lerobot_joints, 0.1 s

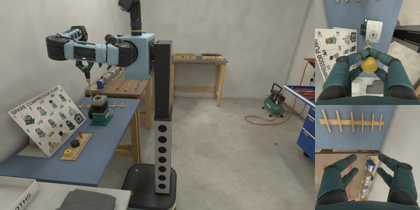R joints 86 90 -82 138 73 -82 38, 404 -327 325, 36 -9 -93, 92 19 34, 46, tips 18 -31 131, 19 31 131, -19 31 131, -19 -31 131. L joints 99 24 -82 108 -78 99 -89, 379 27 384, -3 0 -100, -99 -10 3, 0, tips 20 11 129, 19 -4 128, -19 -9 129, -19 10 129. Torso joints 824. Base. Camera -204 1111 667, 11 -90 -42, -99 -12 0
{"right_j1.pos": 86.1, "right_j2.pos": 90.5, "right_j3.pos": -82.1, "right_j4.pos": 138.1, "right_j5.pos": 73.4, "right_j6.pos": -82.4, "right_j7.pos": 38.4, "right_grip.pos": 41, "right_thumb_x.pos": 18.3, "right_thumb_y.pos": -31.0, "right_thumb_z.pos": 131.0, "right_index_x.pos": 18.6, "right_index_y.pos": 31.4, "right_index_z.pos": 131.1, "right_middle_x.pos": -18.6, "right_middle_y.pos": 30.7, "right_middle_z.pos": 130.9, "right_ring_x.pos": -18.6, "right_ring_y.pos": -30.6, "right_ring_z.pos": 131.1, "left_j1.pos": 98.6, "left_j2.pos": 24.4, "left_j3.pos": -82.1, "left_j4.pos": 108.0, "left_j5.pos": -77.5, "left_j6.pos": 98.6, "left_j7.pos": -89.2, "left_grip.pos": 0, "left_thumb_x.pos": 20.4, "left_thumb_y.pos": 10.6, "left_thumb_z.pos": 129.5, "left_index_x.pos": 18.6, "left_index_y.pos": -4.0, "left_index_z.pos": 128.0, "left_middle_x.pos": -18.6, "left_middle_y.pos": -8.5, "left_middle_z.pos": 129.3, "left_ring_x.pos": -18.6, "left_ring_y.pos": 10.3, "left_ring_z.pos": 129.4, "t1.pos": 824.5, "forward.pos": 0.0, "left.pos": 0.0, "turn_left.pos": 0.0}

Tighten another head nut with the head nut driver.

{"right_j1.pos": 86.0, "right_j2.pos": 90.5, "right_j3.pos": -82.2, "right_j4.pos": 138.1, "right_j5.pos": 73.3, "right_j6.pos": -82.4, "right_j7.pos": 38.4, "right_grip.pos": 41, "right_thumb_x.pos": 18.3, "right_thumb_y.pos": -31.3, "right_thumb_z.pos": 131.0, "right_index_x.pos": 18.6, "right_index_y.pos": 31.2, "right_index_z.pos": 131.1, "right_middle_x.pos": -18.6, "right_middle_y.pos": 31.5, "right_middle_z.pos": 130.9, "right_ring_x.pos": -18.6, "right_ring_y.pos": -31.5, "right_ring_z.pos": 131.1, "left_j1.pos": 97.2, "left_j2.pos": 23.2, "left_j3.pos": -81.0, "left_j4.pos": 107.8, "left_j5.pos": -79.0, "left_j6.pos": 100.2, "left_j7.pos": -121.7, "left_grip.pos": 0, "left_thumb_x.pos": 18.1, "left_thumb_y.pos": 0.4, "left_thumb_z.pos": 125.2, "left_index_x.pos": 18.6, "left_index_y.pos": 10.6, "left_index_z.pos": 119.9, "left_middle_x.pos": -18.6, "left_middle_y.pos": 9.9, "left_middle_z.pos": 119.9, "left_ring_x.pos": -18.6, "left_ring_y.pos": -7.0, "left_ring_z.pos": 121.0, "t1.pos": 824.9, "forward.pos": 0.1, "left.pos": -0.1, "turn_left.pos": 0.0}
